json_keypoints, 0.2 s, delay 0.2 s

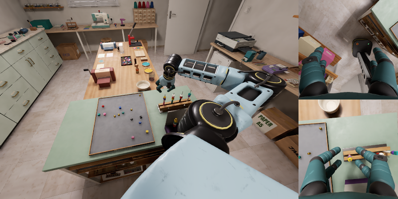R 326 -547 183, 25 -27 -93, -73 -68 0, 34, tips 19 -25 131, 19 25 131, -19 25 131, -19 -26 131. L 402 318 359, 0 0 -100, 0 -100 0, 112, tips 19 66 131, 19 -66 131, -19 -66 131, -19 66 131. Base. Head -54 46. Camera 98 -66 621, 40 -57 -72, -81 -58 0
{"right": {"points": [295.5, -514.0, 294.5, 345.4, -528.4, 183.0, 305.8, -565.3, 183.2], "thumb": [18.6, -25.3, 131.2], "index": [18.6, 25.1, 131.5], "middle": [-18.6, 25.2, 131.0], "ring": [-18.6, -25.6, 131.2]}, "left": {"points": [402.1, 318.0, 479.4, 401.9, 252.3, 359.3, 402.0, 384.0, 359.5], "thumb": [18.6, 66.1, 131.0], "index": [18.6, -66.0, 131.1], "middle": [-18.6, -66.1, 131.1], "ring": [-18.6, 66.1, 131.0]}, "base": [0.0, 0.0, 0.000], "head": [-0.950, 0.801]}

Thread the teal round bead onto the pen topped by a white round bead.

{"right": {"points": [389.9, -416.4, 252.7, 436.6, -440.2, 141.4, 390.9, -468.6, 141.3], "index": [18.6, 25.2, 131.4], "middle": [-18.6, 25.3, 131.0], "ring": [-18.6, -25.7, 131.1]}, "left": {"points": [402.9, 318.2, 478.8, 402.7, 252.4, 358.7, 402.7, 384.1, 358.8]}}
